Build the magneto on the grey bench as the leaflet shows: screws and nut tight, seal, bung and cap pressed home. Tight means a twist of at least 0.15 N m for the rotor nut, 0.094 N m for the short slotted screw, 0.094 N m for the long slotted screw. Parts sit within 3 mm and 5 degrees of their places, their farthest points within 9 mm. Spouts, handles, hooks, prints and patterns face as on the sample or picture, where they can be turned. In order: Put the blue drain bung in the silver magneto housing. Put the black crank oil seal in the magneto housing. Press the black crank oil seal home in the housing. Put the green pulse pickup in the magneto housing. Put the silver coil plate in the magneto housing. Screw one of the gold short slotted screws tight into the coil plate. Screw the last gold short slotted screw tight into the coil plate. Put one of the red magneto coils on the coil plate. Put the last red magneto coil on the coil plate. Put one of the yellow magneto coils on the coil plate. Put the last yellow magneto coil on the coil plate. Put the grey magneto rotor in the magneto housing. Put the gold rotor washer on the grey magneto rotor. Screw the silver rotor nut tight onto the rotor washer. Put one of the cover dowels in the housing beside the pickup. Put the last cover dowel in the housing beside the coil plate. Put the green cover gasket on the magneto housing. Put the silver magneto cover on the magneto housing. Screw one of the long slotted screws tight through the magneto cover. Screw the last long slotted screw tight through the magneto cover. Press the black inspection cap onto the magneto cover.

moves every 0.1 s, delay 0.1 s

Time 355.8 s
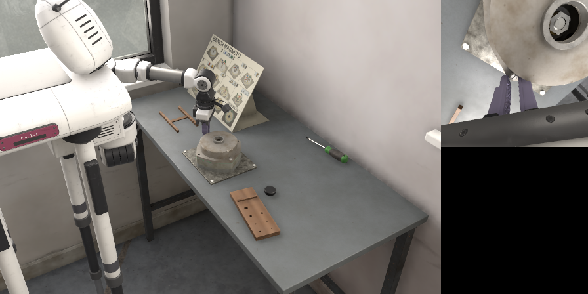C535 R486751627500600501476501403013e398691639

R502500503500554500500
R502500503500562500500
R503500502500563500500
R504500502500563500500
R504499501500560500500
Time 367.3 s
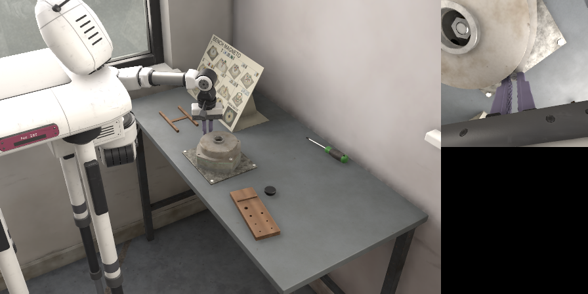C535 R488751628500600500400500502009e400702642

R501500500501503500504
R500500500500482500500
R498500500500461500500
R497500500500446500500
R496500499500438499500
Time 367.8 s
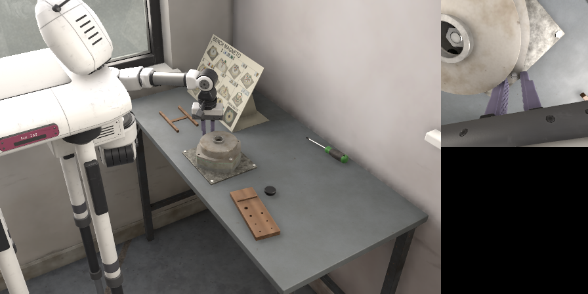C535 R488751628500600501400500498014e400702642

R497500498500437499500
R497500498500437500500
R498500498500440500500
R498500498500454500500
R499499499500471500500
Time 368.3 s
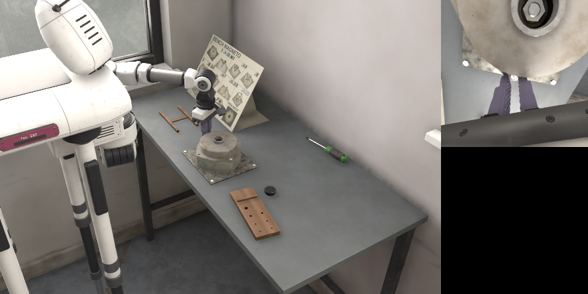C535 R486751627500600501455501411013e398694640

R502500499500487499500
hold
R500500500500499500500
hold
hold
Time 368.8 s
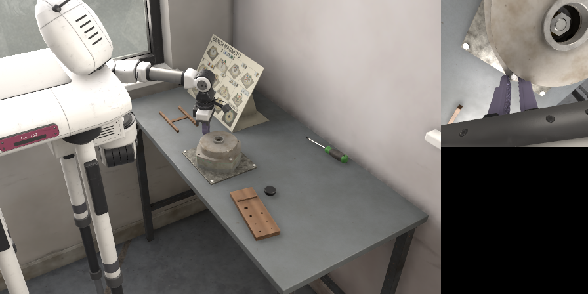C535 R486751627500600501481501402013e398692639

R500500500500511500487
R500501501500524500500
R501501502500541500500
R502500502500554500500e503519505
R503500502500561500500
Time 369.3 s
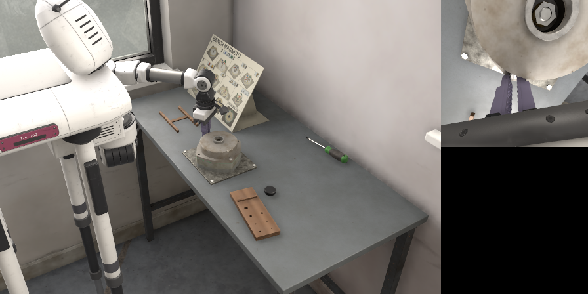C535 R486751627500600501452501413009e398694640

R503500502500563500500
R504500501500563500500
R504500500500560500500
R503500500500546500500
R502500500500527500510
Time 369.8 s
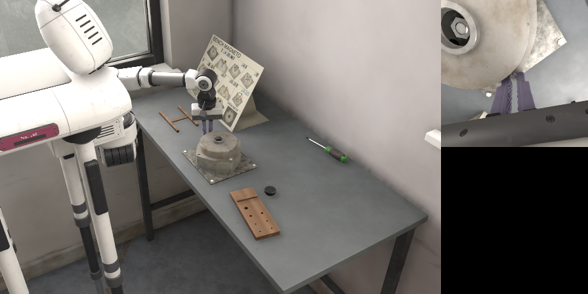C535 R488751628500600501400500502009e400703642

R501500500500503500504
R499500500500482500500
R498500500500461500500
R497500500500446500500
R497500499500438500500
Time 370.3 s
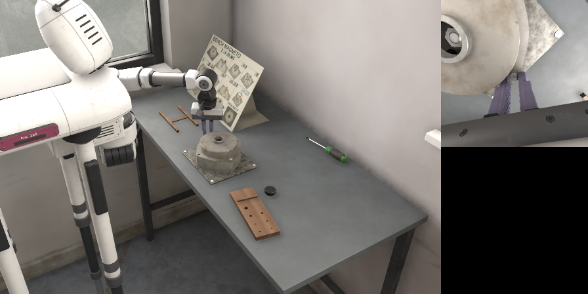C535 R488751628500600500400500498018e400702642

R497500498500437500500
R497500497500437500500
R498500498500440500500
R499500498500454500500
R499500499500473500487
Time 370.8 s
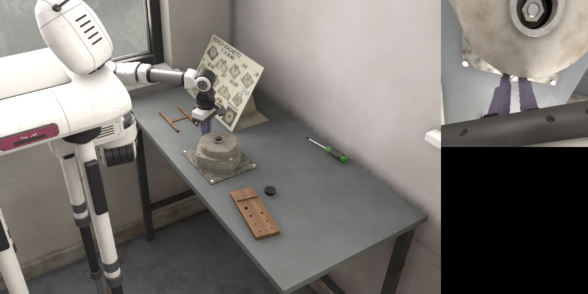C535 R486751627500600501455500411013e398694640

R501500499500496499500
R503500500500517499500
R503500501500539500500
R503500502500555500500
R504500502500563500500
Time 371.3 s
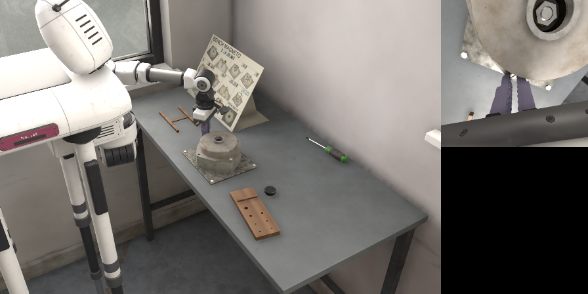C535 R486751627500600501453501412009e398695640

R504500501500564500500
R504500501500565500500
R504500500499562500500
R503500499500547500500e505515503
R502500499500527500510
